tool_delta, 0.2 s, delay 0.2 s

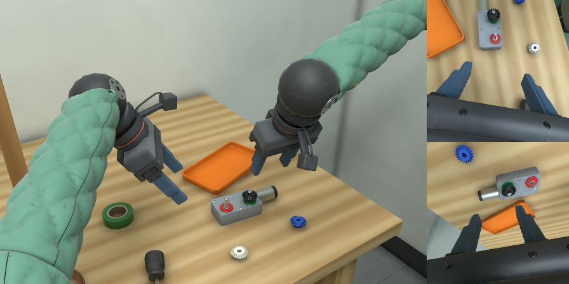R 99 446 680, -18 90 39, -90 0 -43, 54. L -76 454 641, 53 84 14, 15 8 -99, 78. Camera 575, -1 50 86, 100 2 0

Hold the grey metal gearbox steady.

R510524521500493501500 L509488542510510476500
